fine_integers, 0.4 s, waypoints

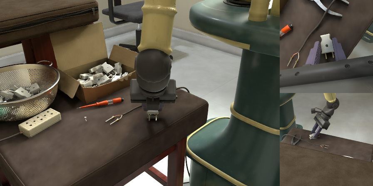R 78 398 33, 41 -40 -82, -71 -71 -1, 30. Camera -411 884 464, 65 -58 -49, -68 -74 -2
7841,39789,3259,25871,-10746,8141,2998

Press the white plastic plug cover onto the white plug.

7969,39554,2182,25861,-10733,8155,34
